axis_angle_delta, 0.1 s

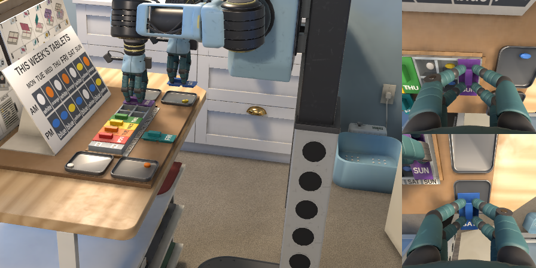R 314 -220 871, 0 0 -100, 2 -100 0, 9, tips 19 -13 131, 19 12 131, -19 12 130, -19 -12 130. L 420 -121 834, 0 1 -100, 4 -100 -1, 8, tips 19 12 130, 19 -13 130, -19 -13 131, -19 11 131. Base. Camera -84 1421 1492, 17 -88 -43, -98 -21 3

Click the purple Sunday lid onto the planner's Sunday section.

right position: 0.0 0.0 0.0; rotation: -0.99 0.10 0.05 0.1; gripper: 0.0; thumb: 0.0 0.9 -0.4; index: 0.0 -1.5 -0.7; middle: 0.0 -1.1 -0.5; ring: 0.0 1.1 -0.5
left position: 0.0 0.0 -1.0; rotation: -0.37 -0.81 0.45 0.1; gripper: 0.0; thumb: 0.0 -1.0 -0.5; index: 0.0 1.7 -0.8; middle: 0.0 1.8 -0.9; ring: 0.0 -1.8 -0.9
base: 0.0 0.0 0.0
